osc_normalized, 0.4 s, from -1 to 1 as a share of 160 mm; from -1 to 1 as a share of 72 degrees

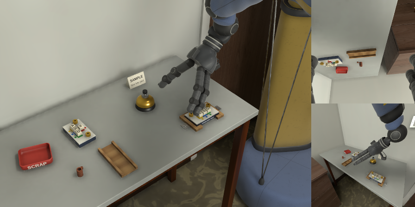R 346 -669 160, 37 -58 -73, 90 42 11, 152, tips 0 -92 177, 15 91 178, -15 91 178. Camera 1293 -825 919, -77 7 -64, 9 100 0

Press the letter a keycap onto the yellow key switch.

[0.004, -0.007, 0.003, -0.010, -0.003, 0.000, -1.00, 0.000, 0.000, 0.000, 0.000, 0.000, 0.000, 0.000, 0.000, 0.000]
